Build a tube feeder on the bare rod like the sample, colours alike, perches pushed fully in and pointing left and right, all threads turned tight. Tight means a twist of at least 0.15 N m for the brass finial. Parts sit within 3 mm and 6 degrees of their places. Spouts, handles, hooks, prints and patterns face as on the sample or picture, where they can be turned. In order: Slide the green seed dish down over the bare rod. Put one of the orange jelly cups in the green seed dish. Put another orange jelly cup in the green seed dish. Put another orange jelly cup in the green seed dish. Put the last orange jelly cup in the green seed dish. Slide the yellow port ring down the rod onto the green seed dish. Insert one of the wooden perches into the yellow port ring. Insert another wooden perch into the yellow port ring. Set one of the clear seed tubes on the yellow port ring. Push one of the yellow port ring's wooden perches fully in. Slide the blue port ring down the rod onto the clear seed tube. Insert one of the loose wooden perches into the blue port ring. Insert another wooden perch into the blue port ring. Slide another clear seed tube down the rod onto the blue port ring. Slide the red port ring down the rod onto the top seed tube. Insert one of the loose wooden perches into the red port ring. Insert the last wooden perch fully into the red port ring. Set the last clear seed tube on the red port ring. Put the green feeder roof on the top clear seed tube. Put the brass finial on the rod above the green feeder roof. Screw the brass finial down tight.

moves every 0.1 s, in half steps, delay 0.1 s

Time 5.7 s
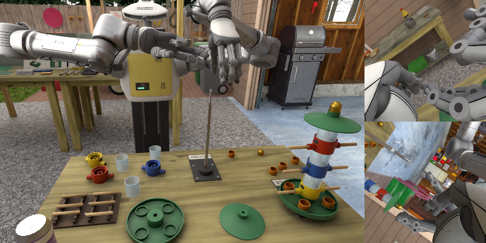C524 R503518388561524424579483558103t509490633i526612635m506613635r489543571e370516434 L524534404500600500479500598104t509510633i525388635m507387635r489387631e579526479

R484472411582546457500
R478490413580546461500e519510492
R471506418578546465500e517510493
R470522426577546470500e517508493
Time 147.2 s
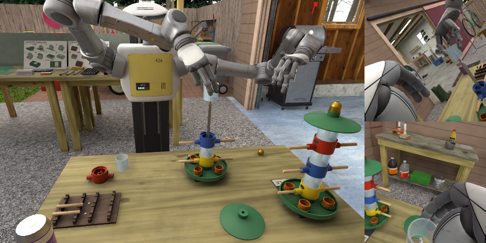C524 R521552419542591506514500401039t514522634i526577635m507578635r489547560e408493439 L587551445467587463557550565066t512490634i525408636m507408635r489456572e609562553

R497596502t502522495e515560470
R497594502t502522495e516562471
R496574501t502522495e514552478
R497552502t502522495
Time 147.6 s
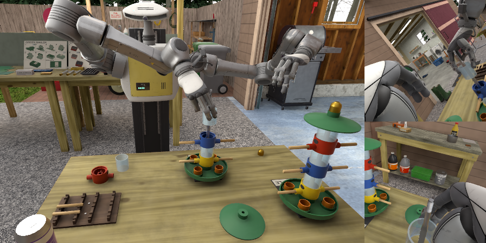C524 R522573420542591506514500401039t514522634i526577635m507578635r489547560e410505434 L587551445467587463557550565066t512490634i525408636m507408635r489456572e609562553

R497526502t502522495
R497508502t503522495
Rt503522495
Rt503522495
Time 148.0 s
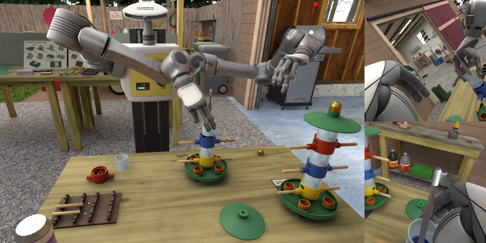C524 R521578420542591506514500401039t514522634i526577635m507578635r489547560e410508433 L587551445467587462557550565066t512490634i525408636m507408635r489456572e609562553

Rt503522495
R498498501499500506500t503522495
R498502504497500510500t503522495
R498506504497500507500t503522495
R498510501500500503500
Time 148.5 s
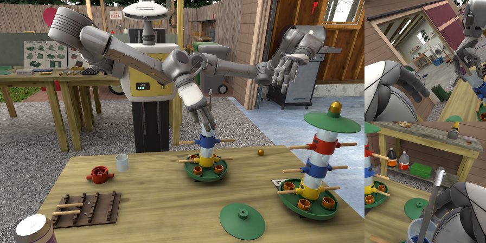C524 R521579420538592505514500401039t514522634i526577635m507578635r489547560e413507433 L587551445467587462557550565066t512490634i525408636m507408635r489456572e609562553

R497512500
R497510502
R497506502
hold
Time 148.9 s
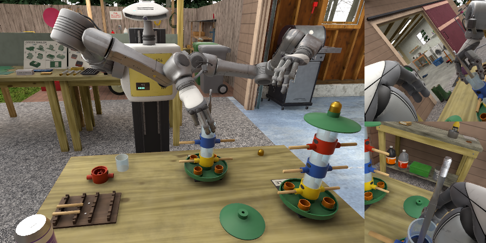C524 R521582420537593505514500401039t514522634i526577635m507578635r489547560e413508433 L587551445467587463557550565066t512490634i525408636m507408635r489456572e609562553

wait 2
R498498501t502517497i498492499m500492498
Rt501506499i499497499m500497499
R498498501t500499500i501500500m500501500
Ri500501500
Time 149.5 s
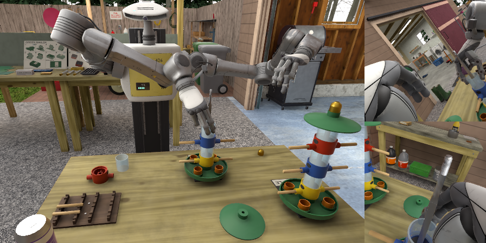C524 R521582420537593505514500401042t514520634i527578636m507579635r489547560e413508433 L587551445467587463557550565066t512490634i525408636m507408635r489456572e609562553

Ri500501500m500501500
Rt500499500i500501500m500501500
Rt500497500i500503500m500503500
R483494500t499494500i500508500m500507500r500499503
R452486495t499494500i499509500m500508500r500497506e458486500
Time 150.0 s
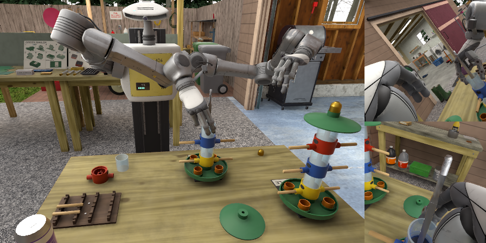C524 R520581420537593505514500401050t513517634i526583636m507583636r489547561e412508433 L587551445467587463557550565066t512490634i525408636m507408635r489456572e609562553

R424484490t500501500i499501500m500501500r500497507e431484500
R409494489t500499500i499501500m500502500r500498507e414496497
R403510488502500499500t499496500i500504500m500504500e409510496
R400524487t499493500i500507500m500507500r500500503e404524496
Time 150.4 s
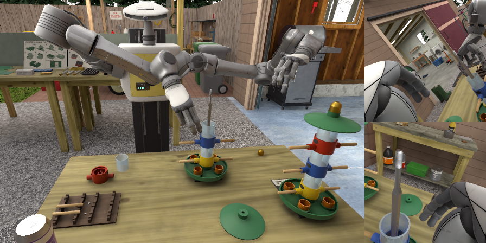C524 R505580417538592505514500401055t513515634i525586636m507587636r489543569e394507433 L587551445467586462557550565066t512490634i525408636m507408635r489456572e609562553

R400532487t499495500e405528501
R400534487r500500501e404528506
R400534487500498497500e402530513
R399534488e402532520
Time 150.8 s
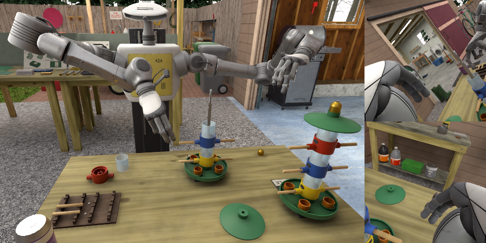C524 R483587415539592505514500401067t512509634i526593636m507593636r489543571e372513434 L587551445467586462557550565066t512490634i525408636m507408635r489456572e609562553

R398534487e404532526
R400534487502500499500e408530533
R400534487e410528539
R399534488e412526545
